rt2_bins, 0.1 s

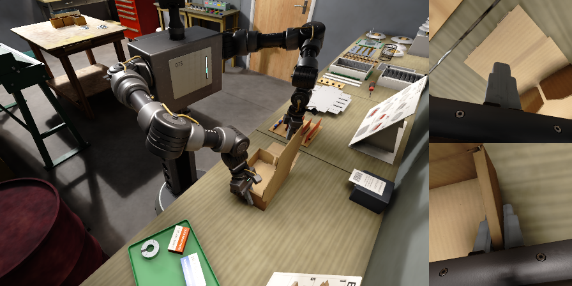R 576 -98 24, 42 7 -90, 18 -98 0, 9. L 497 250 94, -2 -5 -100, 67 -74 3, 0. Base. Camera 862 -543 776, -56 50 -66, 68 73 -1

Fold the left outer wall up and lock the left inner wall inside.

0 128 128 128 128 128 128 236 127 136 119 129 127 101 255 128 128 128
